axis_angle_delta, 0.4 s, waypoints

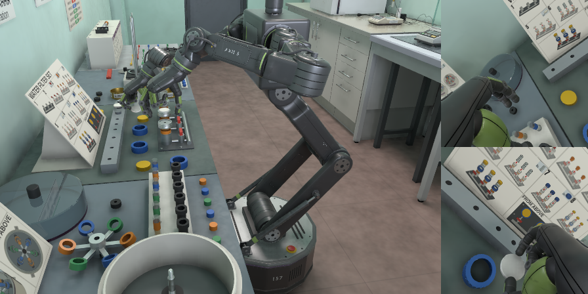R 543 -39 869, 1 -1 -100, 99 14 0, 21, tips 17 21 107, 17 70 108, 6 44 66, -10 40 59, -21 40 53. L 443 352 1015, 0 0 -100, -100 1 0, 62, tips 15 -8 124, 24 -85 126, 6 -86 125, -10 -40 66, -22 -39 59. Base. Camera 456 1321 1409, -16 -87 -47, -98 18 1

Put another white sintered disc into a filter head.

right position: -6.2 8.2 1.9; rotation: 0.01 -0.02 -1.00 5.2; gripper: 0.6; thumb: 0.0 0.4 -0.1; index: 0.1 -0.4 -0.1; middle: 0.0 0.1 -0.1; ring: -0.1 0.3 -0.2; little: 0.0 0.1 -0.1
left position: 0.0 0.0 0.0; gripper: 6.2; thumb: 0.0 0.0 0.0; index: 0.0 0.0 0.0; middle: 0.0 0.0 0.0; ring: 0.0 0.0 0.0; little: 0.1 0.0 -0.1
base: 0.0 0.0 0.0
